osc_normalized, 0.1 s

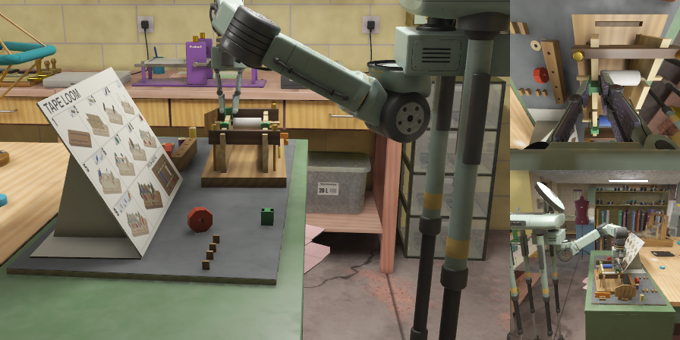R 616 -205 1006, 0 15 -99, -100 -7 -1, 19. Base. Camera 400 1306 1306, 9 -95 -29, -100 -10 0

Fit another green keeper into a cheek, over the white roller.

[0.000, 0.000, -0.014, 0.000, 0.000, 0.000, 0.83, 0.000, 0.000, 0.000]
